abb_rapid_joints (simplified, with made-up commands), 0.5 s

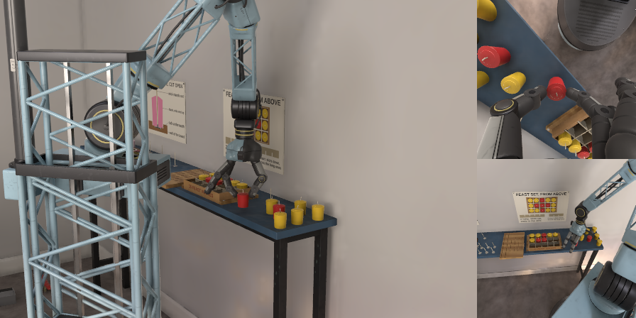R joints 79 35 47 135 -52 32 -85, 407 -277 68, -1 2 -100, -8 100 2, 34, tips 0 -30 176, 30 111 167, 0 27 178, -30 111 167. Torso joints 495. Camera -1497 -778 609, 94 26 -22, 26 -97 0
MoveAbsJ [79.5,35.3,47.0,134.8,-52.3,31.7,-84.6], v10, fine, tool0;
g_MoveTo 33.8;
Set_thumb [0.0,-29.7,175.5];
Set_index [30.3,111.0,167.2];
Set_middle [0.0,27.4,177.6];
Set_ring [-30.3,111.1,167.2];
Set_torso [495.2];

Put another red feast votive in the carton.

MoveAbsJ [70.3,35.4,52.0,129.1,-46.0,38.0,-79.1], v300, fine, tool0;
g_MoveTo 19.3;
Set_thumb [0.0,-22.0,173.5];
Set_index [30.3,94.8,175.6];
Set_middle [0.0,16.6,175.2];
Set_ring [-30.3,95.0,175.5];
Set_torso [493.9];
